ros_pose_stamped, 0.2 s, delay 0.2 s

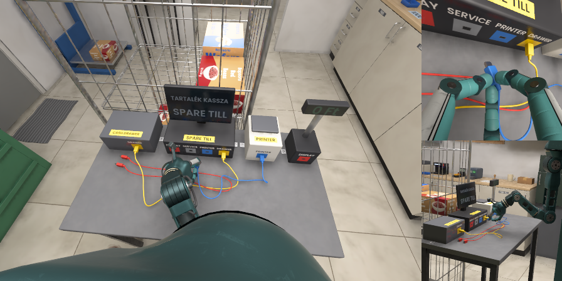R 399 181 83, 65 -20 -73, -19 -98 10, 7, tips 0 -8 151, 12 7 153, -12 7 153. Base. Head 17 54. Camera 99 21 724, 56 17 -81, 29 -96 0
pose: {position: {x: 0.3994, y: 0.1809, z: 0.0831}, orientation: {x: 0.928, y: -0.071, z: 0.358, w: 0.080}}
gripper: {position: 0.0071}
thumb: {thumb_x: 0.0000, thumb_y: -0.0080, thumb_z: 0.1513}
index: {index_x: 0.0122, index_y: 0.0070, index_z: 0.1526}
middle: {middle_x: -0.0116, middle_y: 0.0067, middle_z: 0.1526}
base: {forward: 0.0000, left: 0.0000, turn_left: 0.000}
head: {pan: 0.299, tilt: 0.949}

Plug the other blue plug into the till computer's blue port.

pose: {position: {x: 0.4223, y: 0.1633, z: 0.0573}, orientation: {x: 0.865, y: -0.135, z: 0.451, w: 0.177}}
gripper: {position: 0.0000}
thumb: {thumb_x: 0.0000, thumb_y: -0.0053, thumb_z: 0.1496}
index: {index_x: 0.0041, index_y: 0.0030, index_z: 0.1488}
middle: {middle_x: -0.0042, middle_y: 0.0020, middle_z: 0.1487}
head: {pan: 0.300, tilt: 0.949}
